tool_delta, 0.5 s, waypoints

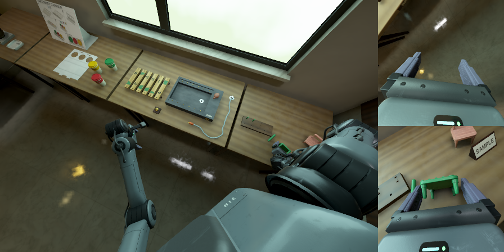R 646 871 146, 65 57 50, 60 0 -80, 94. L -302 714 174, 1 100 1, 32 1 -95, 94. Base. Camera 915, 0 94 34, 100 0 0

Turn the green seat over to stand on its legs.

R508500502500432500500 L500500500 B500500500
